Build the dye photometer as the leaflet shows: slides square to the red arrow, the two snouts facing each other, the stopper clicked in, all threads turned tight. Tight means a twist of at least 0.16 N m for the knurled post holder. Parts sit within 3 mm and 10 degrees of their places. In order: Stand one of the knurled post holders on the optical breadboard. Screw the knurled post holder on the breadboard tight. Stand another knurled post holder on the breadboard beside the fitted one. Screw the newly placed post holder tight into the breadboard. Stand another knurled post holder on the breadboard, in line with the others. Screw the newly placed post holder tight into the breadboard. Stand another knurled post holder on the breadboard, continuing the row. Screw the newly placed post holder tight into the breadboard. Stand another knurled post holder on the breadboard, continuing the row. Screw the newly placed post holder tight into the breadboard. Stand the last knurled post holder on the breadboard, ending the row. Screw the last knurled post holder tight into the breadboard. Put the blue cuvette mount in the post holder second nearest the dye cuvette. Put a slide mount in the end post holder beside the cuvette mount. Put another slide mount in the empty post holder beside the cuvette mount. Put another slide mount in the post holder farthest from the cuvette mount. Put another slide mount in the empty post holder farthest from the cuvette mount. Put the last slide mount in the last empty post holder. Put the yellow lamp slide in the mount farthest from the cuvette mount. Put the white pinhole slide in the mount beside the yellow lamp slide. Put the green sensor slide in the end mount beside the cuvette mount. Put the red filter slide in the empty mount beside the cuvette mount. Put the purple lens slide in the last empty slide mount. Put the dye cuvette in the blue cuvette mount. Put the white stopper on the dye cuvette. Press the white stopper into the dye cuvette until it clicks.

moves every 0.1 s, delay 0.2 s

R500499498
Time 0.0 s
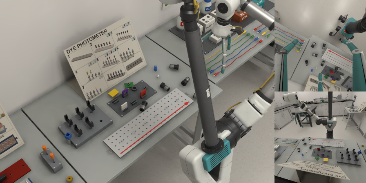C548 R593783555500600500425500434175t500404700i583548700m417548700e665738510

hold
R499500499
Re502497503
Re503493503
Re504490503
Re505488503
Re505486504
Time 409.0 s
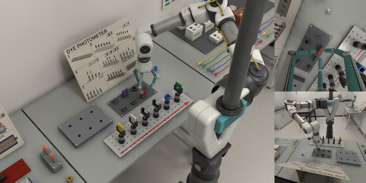C548 R508836552500600499568500427034t500477699i520511699m480512699e588728569

R501512499t500505500i494497499m506497499
R500506499t500498502i503502502m497502502
Rt500498501
hold
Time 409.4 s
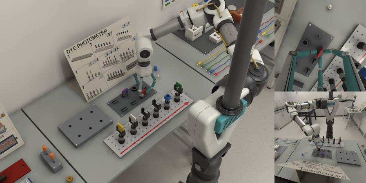C548 R508841552500600499568500427023t500481699i515509698m485509698e587731569

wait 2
Rt500504500i497498500m503498500
Rt500506500i495497500m505497500
Rt500506500
Rt500506500i495497500m505497500
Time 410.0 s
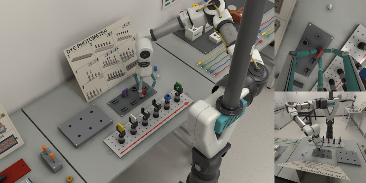C548 R508841552500600500568500427026t500481700i517510700m483510700e587731569

Rt500506500i495497500m505497500
Rt500506500i495497500m505497500
Rt500506500i495497500m505497500
Rt500501500i495497500m505497500
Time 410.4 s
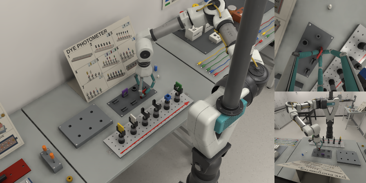C548 R508841552500600500568500427011t500489700i510506700m490506700e587731569

Rt500500499i495496499m505496499
Ri494496499m506495499
Rt500509497i494495497m506495497
Rt500515495i489493494m511493494
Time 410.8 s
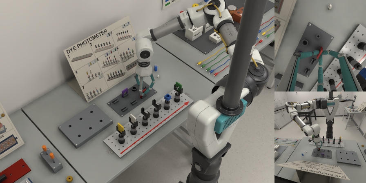C548 R508841552500600500568500427005t500488700i506504700m494504700e587731569

Rt500519493i484490491m517490491
Rt500517494i484489492m516489492
Ri485488492
hold
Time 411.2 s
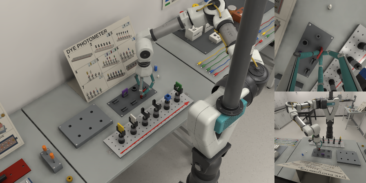C548 R508841552500600500568500427002t500491699i504505699m496505699e587731569

hold
R500485498
R501472496500496500500
R506459487500483500500
R511455476500468500500e513475499
